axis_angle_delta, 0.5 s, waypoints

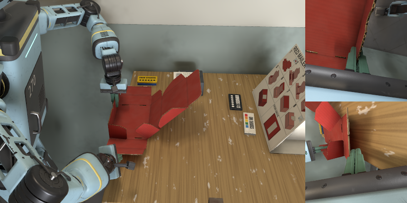R 347 -112 42, 27 78 -57, 13 -62 -78, 0. L 331 229 40, 0 1 -100, -99 14 0, 3. Base. Camera 412 -1010 917, 6 82 -58, 100 -8 -1

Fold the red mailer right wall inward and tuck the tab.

right position: 3.1 4.7 4.8; rotation: 0.57 0.82 0.05 4.6; gripper: 5.4
left position: -0.1 0.1 -0.4; rotation: -0.01 0.47 -0.88 0.6; gripper: 0.0
base: 0.0 0.0 0.0
